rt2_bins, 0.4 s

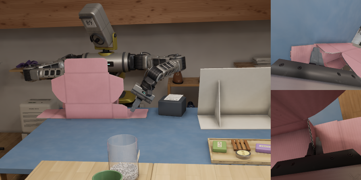R 478 -106 18, 41 1 -91, 3 -100 0, 2. L 517 237 50, 2 -55 -84, 3 -84 55, 0. Base. Camera 2056 504 537, -96 -16 -24, -15 99 -4

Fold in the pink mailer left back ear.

0 128 128 128 128 128 128 255 143 106 121 71 127 128 255 128 128 128
